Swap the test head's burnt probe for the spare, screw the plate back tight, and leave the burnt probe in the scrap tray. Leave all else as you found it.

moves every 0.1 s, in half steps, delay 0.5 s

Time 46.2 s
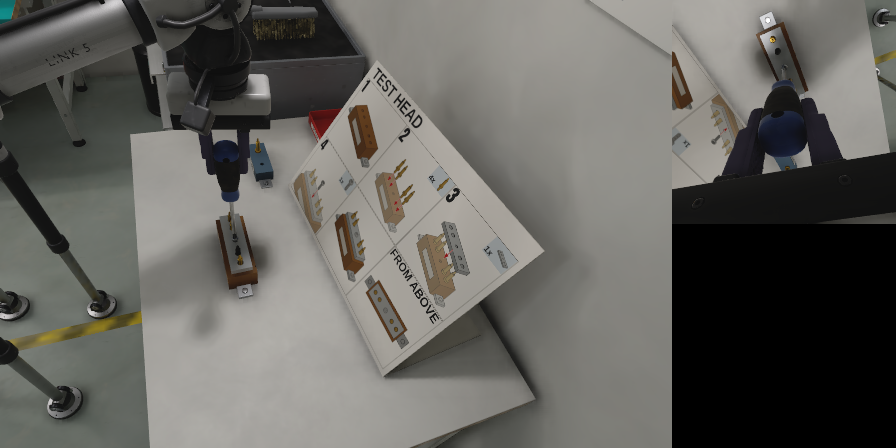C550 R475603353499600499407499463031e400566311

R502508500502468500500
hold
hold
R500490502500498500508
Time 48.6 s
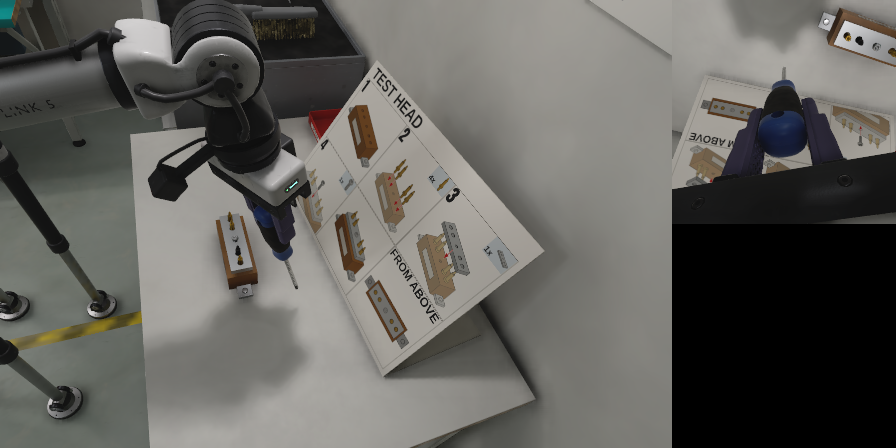C550 R495605327522597505441510580031e395564309

R445554487505500481500e407544474
R438554485504500484500
R436562485503500488508
R444572487502500490500
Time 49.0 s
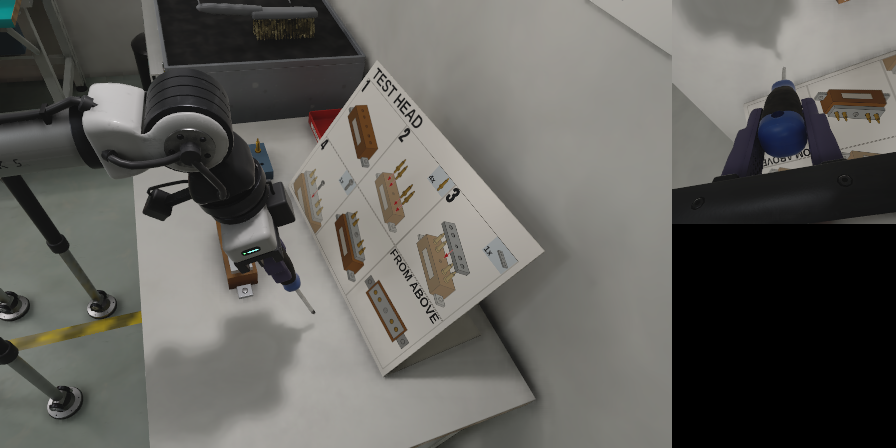C550 R495615322537593507479501598031e382572303

R449578488502500492500e435550497
R457580490501498494500e442544501
R465580492499498496500e457548500
R475570494500500498500e469544503
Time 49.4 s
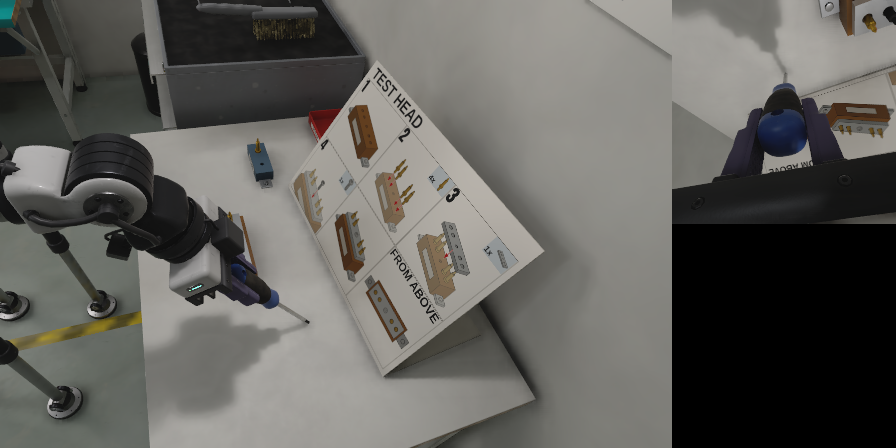C550 R484626319550586510480500598032e363581299

R486552497e481530502
R490542498e489522502
R496528499500500500516e494512501
R498514500
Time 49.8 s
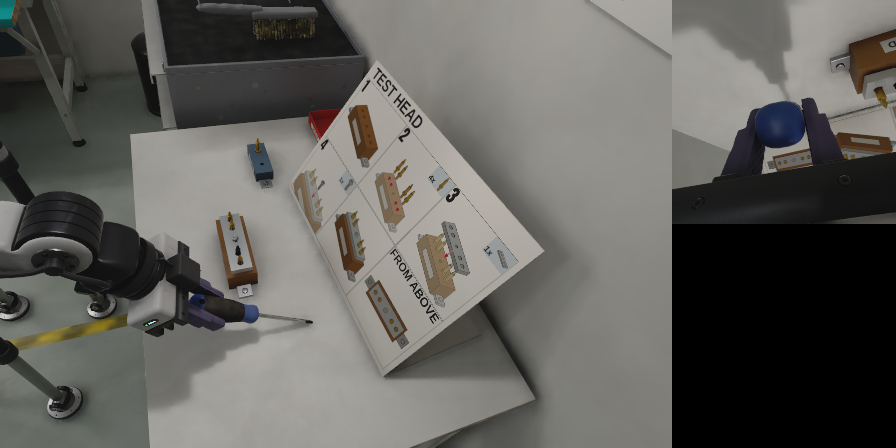C550 R474642318555583512479500598032e351593299

hold
hold
hold
hold
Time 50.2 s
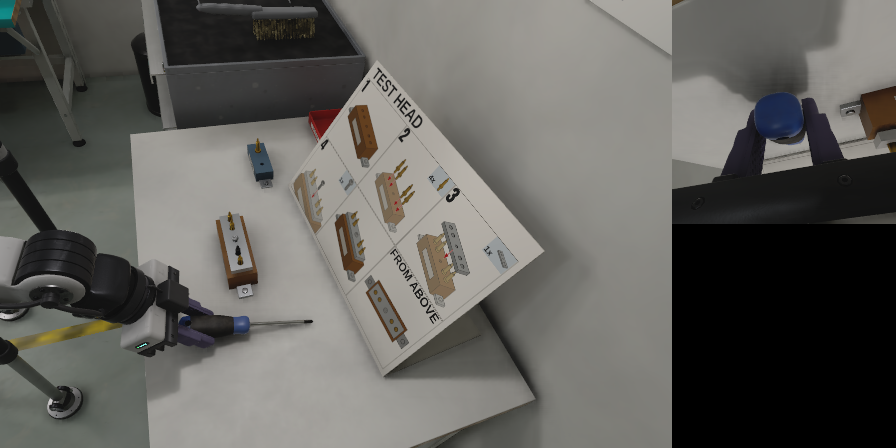C550 R471652317556582512480500598032e348597299

hold
hold
R490486498
R481470495
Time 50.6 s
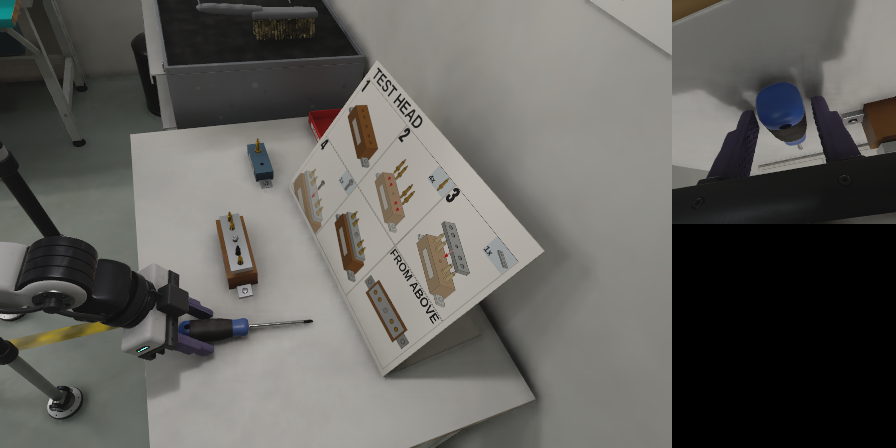C550 R471653317556582512480500598048e348598299

R465450492
R458438494496496501497
R465432510485480505500e480448506
R480438532473460512500e510432500
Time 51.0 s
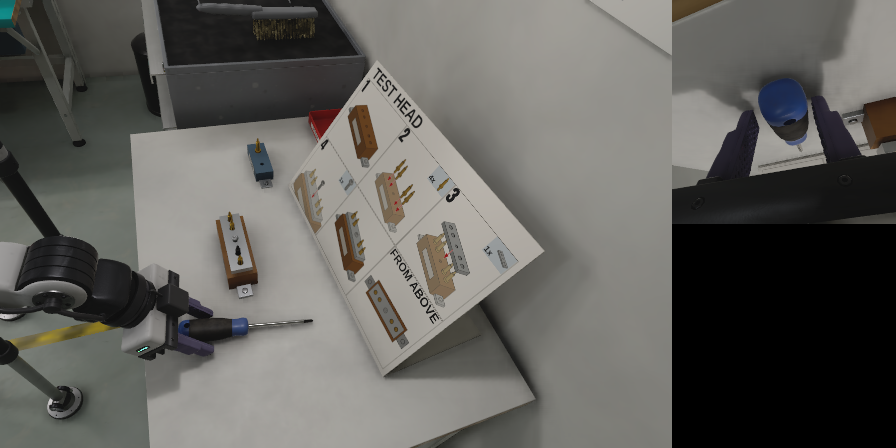C550 R471653317556582512480500598048e348597299

R502458552463442518495e550430495
R520478562458430521491e584442493
R529486568458424521500e601448497
R529486568462422524495e606452502
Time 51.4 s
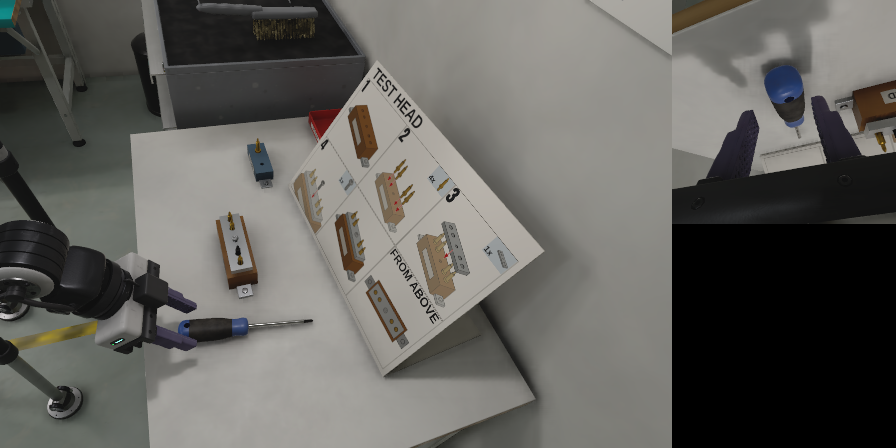C550 R463642316555582511478502597046e341590300

R527486570467422525500e610456512
R527486568472420524495e609464517
R527486568476418525500e608472523
R527486568480418526496e610478530
